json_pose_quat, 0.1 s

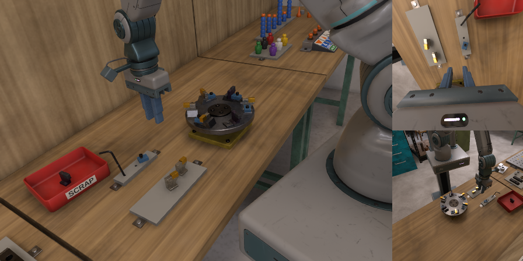R 543 109 138, -1 0 -100, 99 11 -1, 24. Base. Camera -51 444 525, 66 -51 -55, -66 -75 -10
{"arm": {"position": [0.543, 0.109, 0.138], "rotation": [0.003, -0.667, -0.745, 0.005], "gripper": 0.024}, "base": [0.000, 0.000, 0.000]}

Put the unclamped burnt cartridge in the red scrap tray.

{"arm": {"position": [0.514, 0.057, 0.138], "rotation": [0.007, -0.532, -0.847, 0.006]}}
